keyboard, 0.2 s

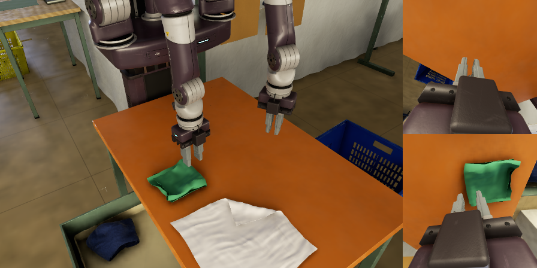R -43 613 668, 0 100 -1, -79 0 -62, 30. L 196 569 743, 0 100 0, -89 0 46, 15. Base. Camera 1481, -2 62 79, 100 3 0

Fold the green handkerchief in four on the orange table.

R> d8 f4 w6
